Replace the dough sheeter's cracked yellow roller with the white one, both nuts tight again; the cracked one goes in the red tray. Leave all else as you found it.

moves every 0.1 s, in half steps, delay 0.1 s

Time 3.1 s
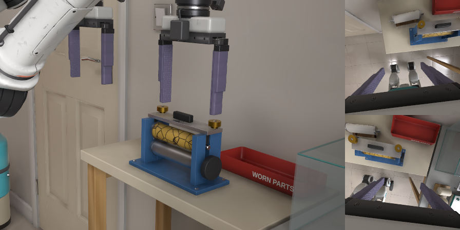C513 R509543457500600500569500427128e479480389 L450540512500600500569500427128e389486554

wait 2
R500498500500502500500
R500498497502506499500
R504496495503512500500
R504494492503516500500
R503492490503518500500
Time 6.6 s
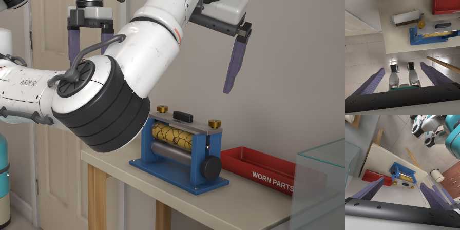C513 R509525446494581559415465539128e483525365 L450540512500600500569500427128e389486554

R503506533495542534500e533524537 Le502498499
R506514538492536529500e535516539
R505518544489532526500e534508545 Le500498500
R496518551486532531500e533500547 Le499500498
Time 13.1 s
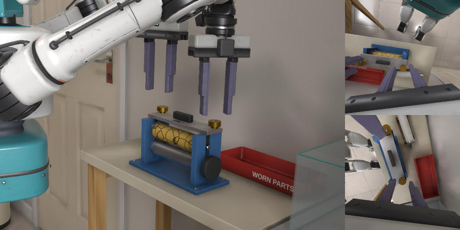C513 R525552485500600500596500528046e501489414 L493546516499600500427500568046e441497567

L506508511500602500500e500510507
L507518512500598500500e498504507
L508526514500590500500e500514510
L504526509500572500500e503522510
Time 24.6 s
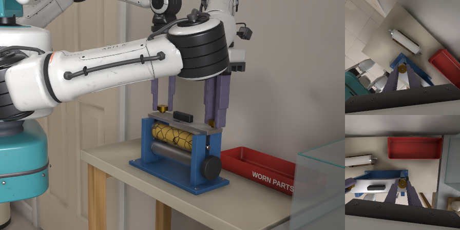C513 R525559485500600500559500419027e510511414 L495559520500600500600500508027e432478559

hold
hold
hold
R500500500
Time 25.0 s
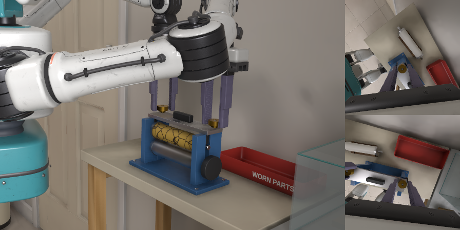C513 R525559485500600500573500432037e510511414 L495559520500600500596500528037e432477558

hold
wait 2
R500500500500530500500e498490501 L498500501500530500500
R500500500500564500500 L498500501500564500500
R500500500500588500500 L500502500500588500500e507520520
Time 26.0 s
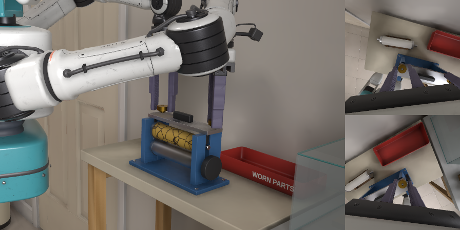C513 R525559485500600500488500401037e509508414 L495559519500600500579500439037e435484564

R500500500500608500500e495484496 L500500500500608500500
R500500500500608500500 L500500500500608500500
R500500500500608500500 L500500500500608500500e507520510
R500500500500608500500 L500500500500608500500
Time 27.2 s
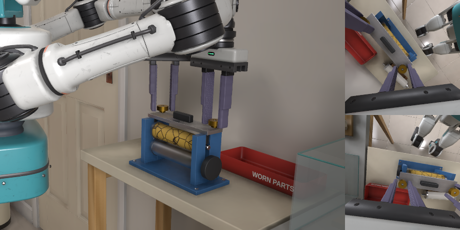C513 R525559485500600500449500586037e506500413 L495559520500600499400500501037e440500571

R500500500500608500500 L499500498500608500500e507512500
R500500500500608500500 L500500500500608500500
R500500500500606500500e491480502 L500500500500606500500
R500500500500594500500 L500500500500594500500
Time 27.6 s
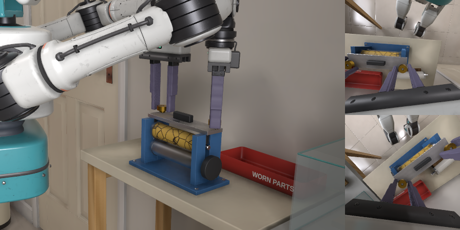C513 R525559485500600500529500596037e504496413 L495559519500600500433500574037e442504571

R500500500500576500500 L500500500502576499500
R500500500500542500500 L500500500502542499500
R500500500500514500500 L500500500500514500500
hold
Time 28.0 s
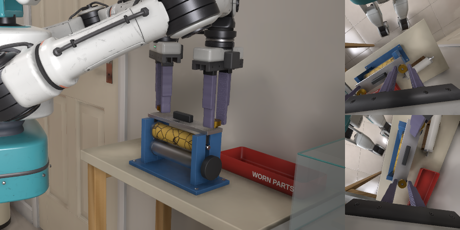C513 R525559485500600500568500573037e504495413 L495559519500600500473500596037e443506572

R500500500500500500481 L500500500500500500481
hold
hold
hold
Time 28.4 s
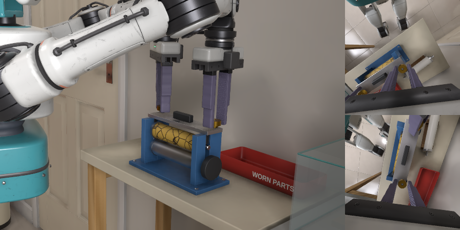C513 R525559485500600500569500573037e504495413 L495559520500600500473500596027e443506572

hold
hold
R500500500500494500500 L500500500500494500500e497492500
R500500500500468500500 L500500500500468500500e496486498
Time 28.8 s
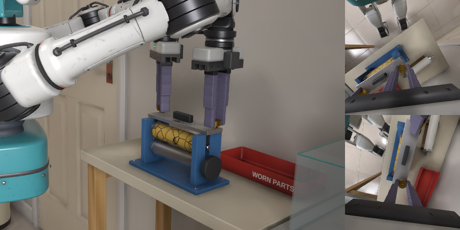C513 R525559485500600500569500573027e504495413 L495559520500600500473500596027e443506572

R500500500500438500500 L500500500500438500500
R500500500500414500500 L500500500500414500500
R501500502500400500500 L500500500500400500500e496486498
R501500502500394500500 L500500500500394500500
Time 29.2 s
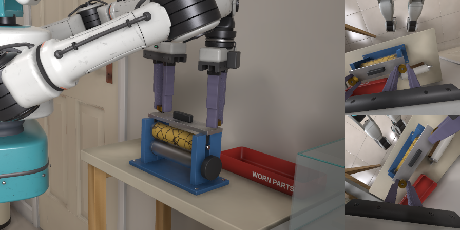C513 R525559485500600500523500597027e505498413 L495559520500600500429500570027e441502571

R501500502500392500500 L500500500500392500500e492480496
R500500500500390500500 L502500499499390498500
R501500502500390500500e504510499 L502500499499390498500e492480496
R501500502500392500500 L502500499499392498500
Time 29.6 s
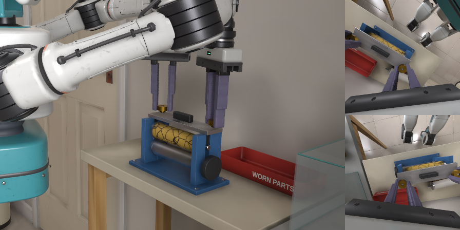C513 R525559485500600500444500583027e506501413 L495559520500600500400500494027e440498570

R501500502500392500500 L502500499499392498500e494480495
R501500502501392502500 L502500499499392498500
R501500502501392502500 L502500499499392498500e491476492
R501500502500390500500 L502500499499392498500
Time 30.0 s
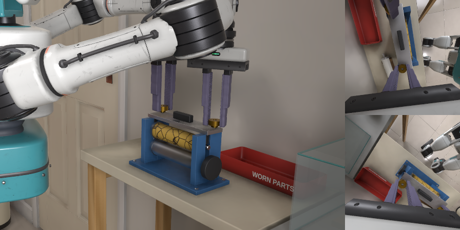C513 R525559485500600500401500515027e508504413 L495559520500600500436500423027e438493569

R501500502501390502500 L502500499500392500500
R501500502501392502500e503506500 L503500500500392500500e492474489
R500500500500392500500 L503500500499390498500
R500500500500392500500 L503500500502390499500
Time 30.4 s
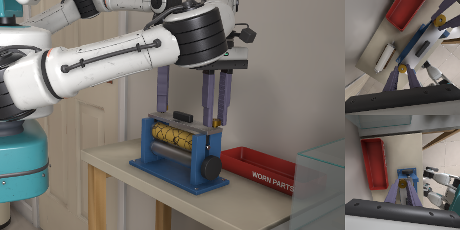C513 R525559485500600500423500437027e508506413 L495559519500600500514500401027e436488567

R500500500500392500500 L503500500500392500500e490474483
R500500500500390500500 L503500500499392498500
R500500500498390501500 L503500500502392499500
R500500500500392500500 L501500502502392499500e489470478
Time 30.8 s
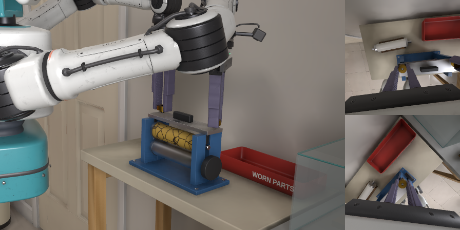C513 R525559485500600500495500400027e509509414 L495559519500600500583500444027e435483563

R500500500500394500500 L501500502502394499500
R500500500498406501500 L501500502500406500500
R500500500500426500510e500500503 L501500502500424500510e490480480
R500500500500458500500 L501500502502456499500
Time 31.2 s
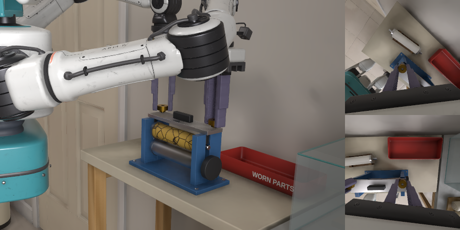C513 R525559485500600500559500419027e510511414 L495559519500600499600500508027e433479560

R500500500498486501500
hold
R500500500500500500500
R500500500
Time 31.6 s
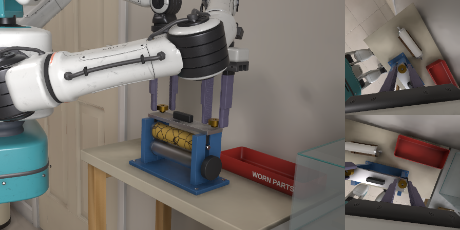C513 R525559485500600500573500432037e510510414 L495559520500600500596500527037e432477558

R500500500500506500500 L500500500500506500500
R500500500500532500500 L500500500500532500500
R500500500500560500500 L500500500500560500500
R500500500500584500500 L500500500500586500500e510520520
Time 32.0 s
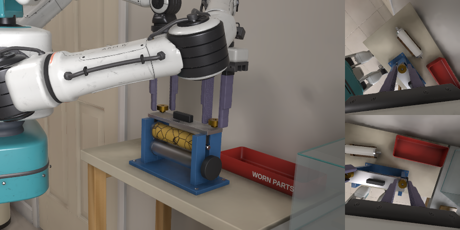C513 R525559485500600500560500420037e509510414 L495559520500600500599500511037e433479560

R500500500500602500500 L500500500500602500500
R500500500500608500500 L500500500500606500500e510526520
R500500500500608500500 L500502500501608502500
R500500500500608500500 L500500500500608500500e511524514
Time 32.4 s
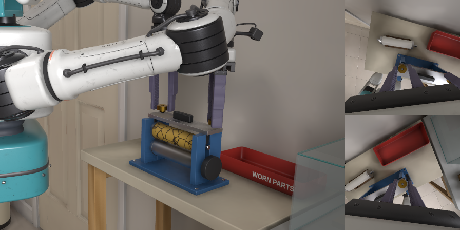C513 R525559485500600500499500400037e509509414 L495559520500600500585500447037e434483564

R500500500500608500500 L500500500500608500500
R500500500500608500500e495484496 L500500500500608500500
R501500502500610500500 L500500500500608500500
R500500500500610500500 L500500500502608499500e507520510
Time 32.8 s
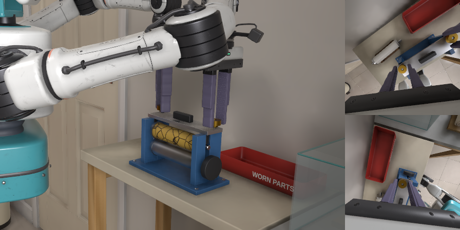C513 R525559485500600500419500441037e508505414 L495559519500600500508500400037e437491568

R500500500500608500500 L500502500502608499500
R500500500500608500500 L500500500500608500500e508520507
R500500500500608500500 L500500500501608502500
R500500500500608500500 L500500500500608500500e508520507
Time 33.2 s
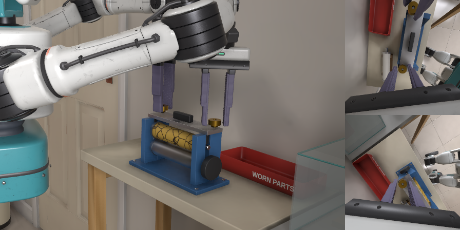C513 R525559485499600500402499521037e507503413 L495559520500600500432500427037e439495570

R500500500499608498500 L500500500500610500500
R500500500499608498500e493480500 L500500500500610500500e506518505
R500500500500608500500 L500500500500608500500
R500498500502608499500 L500500500502608499500
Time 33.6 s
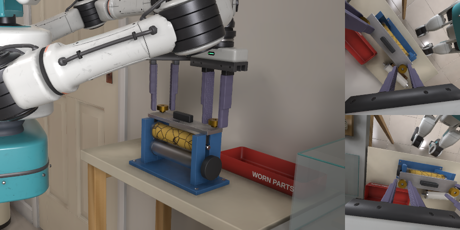C513 R525559485500600500449500586037e506499413 L495559520500600499400500501037e441500571

R500500500500608500500 L500500500502608499500e505516504
R500500500500610500500 L500500500500608500500
R500500500500606500500 L500500500500606500500e504514502
R500500500500592500500 L500502500500594500500
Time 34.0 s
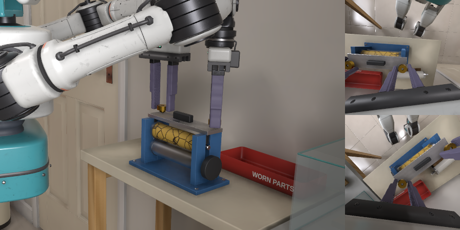C513 R525559485500600500529500596037e505497413 L495559520500600500433500574037e442504571

R500500500500576500500e491482502 L500500500500574500500
R500500500500544500500 L500500500500542500500
hold
hold
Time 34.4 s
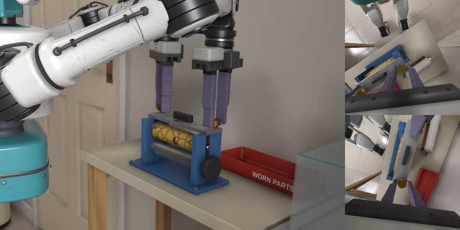C513 R525559485500600500569500573037e504494413 L495559520500600500473500596037e442505572

R500500500500500500481 L500500500500500500481
hold
hold
hold
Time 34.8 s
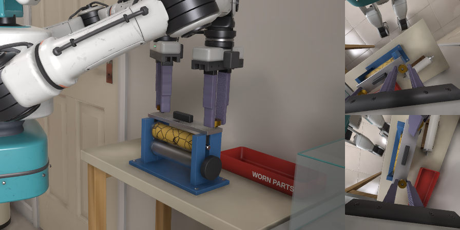C513 R525559485500600500569500573027e504494413 L495559520500600500473500596027e442505572

hold
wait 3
R500500500500468500500 L500500500500468500500
R500498500500434500500 L500500500500436500500e496486498
R500498500500412500500 L500500500500414500500
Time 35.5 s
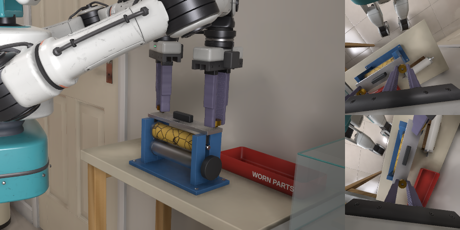C513 R525559485500600500555500583027e504495413 L495559520500600500457500590027e442504571

R500498500500400500500 L500500500500398500500
R500498500500394500500 L500500500500392500500e495480496
R500498500500392500500 L500500500500392500500
R500498500500392500500 L502500499500392500500
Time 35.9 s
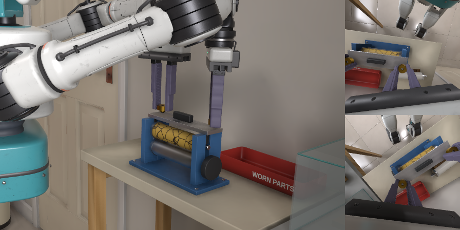C513 R525559485500600500482500598027e506499413 L495558520500600500407500536027e441500571

R500498500500392500500 L502500499500392500500e492480493
R500498500500390500500 L502498499500390500500
R500498500500390500500e502508503 L502498499500390500500e492478493
R500498500500392500500 L502498499499392498500
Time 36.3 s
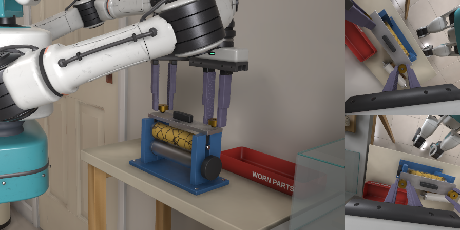C513 R525559485500600500415500553027e507502413 L495558520500600500411500455027e439496570

R500498500500392500500 L502498499500392500500e492478493
R500496500500392500500 L502498499500392500500
R500496500500392500500 L502498499499392498500e490474490
R500496500500390500500 L503498500499392498500
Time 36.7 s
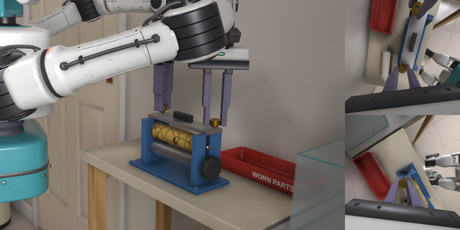C513 R525559485500600500404500473027e508505413 L495558520500600500473500404027e437491568

R500496500500390500500 L503498500500392500500
R500496500500392500500 L503498500500390500500e491472484
R500496500500392500500 L503498500502390499500
R500496500500392500500e501500504 L503498500502392499500
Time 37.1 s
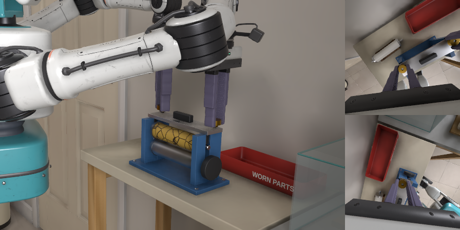C513 R525559485500600500455500411027e509508414 L495558519499600500553500415027e435486565

R500496500500392500500 L503498500502392499500
R500496500500392500500 L501496502502392499500e487470480
R500496500500394500500 L501496502502394499500
R501496502500406500500 L500498500500406500500
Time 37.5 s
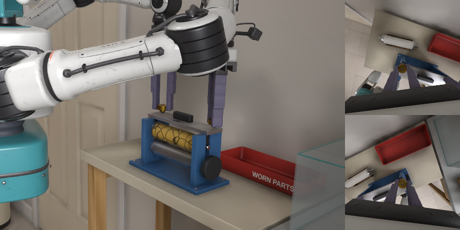C513 R525559485500600500535500406027e509510414 L495558519500600500598500482027e433480561

R500498500498424501500 L500500500499424498500e491480482
R500498500500456500500 L501496502500458500500
R500494500 L500492500500486500500
R500496500500498500500
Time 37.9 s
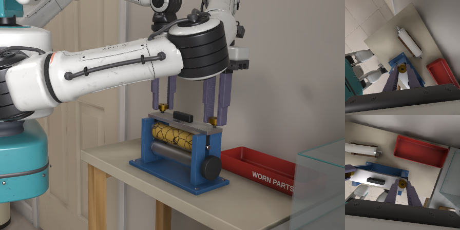C513 R525557485500600500573500432027e510510414 L495557520500600500596500527027e432477558

hold
L500500500
hold
R500498500 L500498500
R500488500e497484502 L500488500
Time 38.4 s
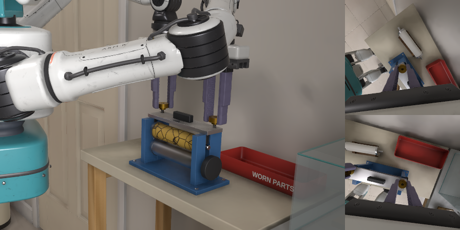C513 R525557485500600500573500432027e510510415 L495557520500600500596500527027e432477558

R500474500e494474502 L500476500
R502462496e491468502 L495460504
R506456485e491472494 L484456509
R519468453e493488468 L454470525
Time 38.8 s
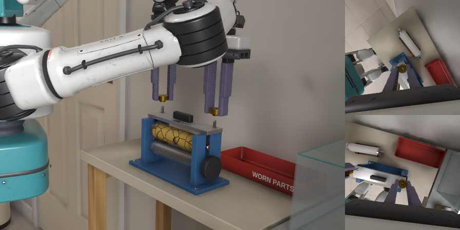C513 R526550484500600500573500432027e508504414 L494549520500600500596500527027e429475559

R535490421e496506438 L424492542
R543516402e494522419 L409516552
R543540402e491530419 L408540555501500502500
R533576425 L429574542
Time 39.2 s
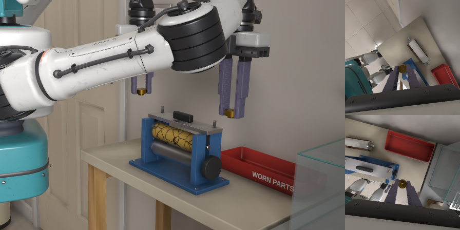C513 R534552464500600501573501432027e506508398 L475553531501600500596499527027e413472572

R519604455 L457602525
R511620479 L481620512e522528516
R504620495 L496620501e540528503
R500608500 L499606498e544528499
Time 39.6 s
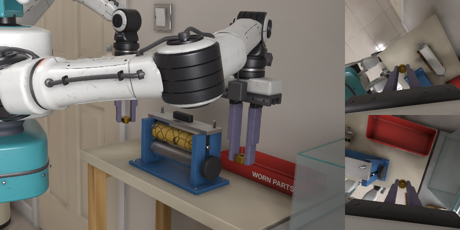C513 R537577458499600500573500432027e506519391 L470577535500600500596500527027e416479577

R500590500 L500588500e540526500
R500562500 L501562502e529520498
R500538500500500500519 L500540500499500498519
R500516500 L499518498
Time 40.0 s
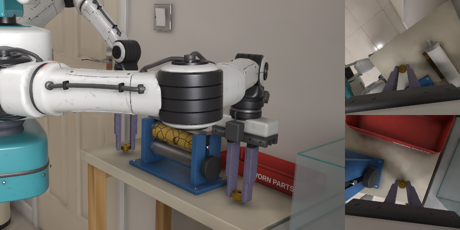C513 R537593458499600500573500432027e506525390 L470592535500600500596500527027e423483577

R500504500
hold
hold
hold
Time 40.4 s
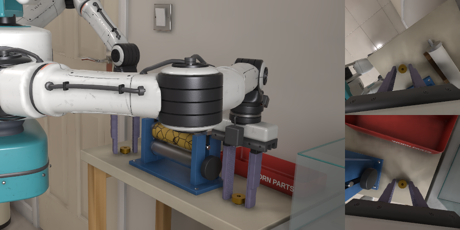C513 R537593458499600500573500432046e506525390 L469593535500600500596500527046e423483577

hold
hold
R500474500500518500500 L501474502500520500500
R500444500500538500500 L501444502500544500500
R500416500502556499500 L500416500500566500500
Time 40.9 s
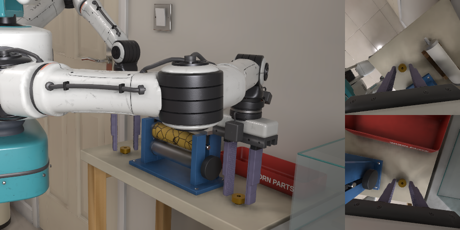C513 R537587458499600500563500422046e506523390 L470587535500600500599500511046e420483578

R505400496499570498500 L499400498501582502500e464490515
R507404490498582501500 L502390499503592500500e467488510
R510416487500590500516 L505388496500596500500e479492506
R515426484500594500500 L518400487501598502500e502496496
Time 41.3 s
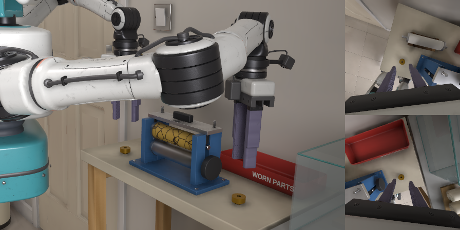C513 R539566456500600500507500400046e505515390 L470563534501600500585499447046e413481581

R517432482500596500500 L531418474501598502488e527500482
R518440481500594500500 L546444458501598502500e553506470
R518446481500586500500e491462504 L562464446501598502500e571510458
R514458485500566500500e491466504 L576484435500598500500e586518445
